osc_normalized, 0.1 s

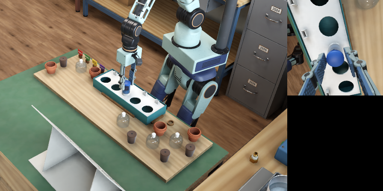R 442 117 126, 0 -1 -100, 97 23 0, 44. Base. Camera 1220 1326 1230, -46 -63 -63, -84 53 9

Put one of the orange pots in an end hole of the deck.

[0.000, 0.000, 0.050, 0.000, 0.000, 0.000, 0.37, 0.000, 0.000, 0.000]
